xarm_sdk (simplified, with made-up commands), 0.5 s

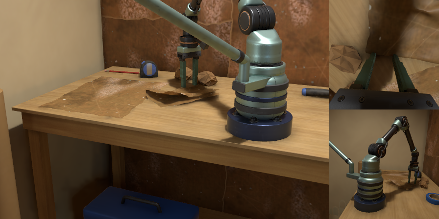R 427 -122 843, -1 0 -100, 9 100 0, 41. Camera -701 888 1259, 74 -59 -32, -62 -78 -1
arm.set_servo_cartesian([427.0, -121.9, 843.1, 179.9, -0.5, 174.9])
arm.set_gripper_position(434)

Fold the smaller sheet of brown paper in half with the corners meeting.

arm.set_servo_cartesian([416.6, -120.5, 836.2, 179.9, -0.5, 174.9])
